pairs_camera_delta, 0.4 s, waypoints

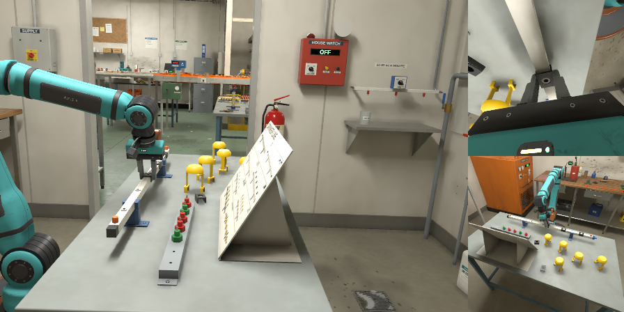R -278 62 1259, -4 86 52, -100 -3 -2, 28. Camera 446, 4 -97 -24

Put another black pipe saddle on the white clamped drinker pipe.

position x=+0 y=-2 z=-2 rotation rx=+0.1 ry=+0.0 rz=+0.0 grip=+20
